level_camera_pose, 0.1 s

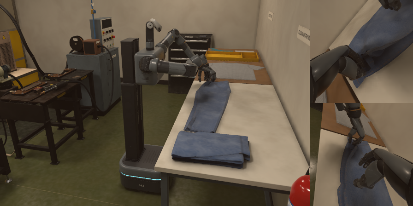R 401 673 2181, 0 100 0, 82 0 57, 48, tips 17 14 124, 26 77 125, 6 80 125, -15 79 121. L 500 745 2362, 0 100 0, -76 0 65, 6, tips 17 -36 124, 24 -58 125, 6 -58 124, -14 -58 121. Base. Camera 1590, -1 37 93, 100 2 0
R600668795500600500582500557048t500500500i500500500m500500500r500500500 L625686841500600500424500565006t500500500i500500500m500500500r500500500 B500500500

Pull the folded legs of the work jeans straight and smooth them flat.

R601670798501600501582499557038t500505500i499494500m500495500r500495500 L625686841500600500424500565005i500501501r500499500
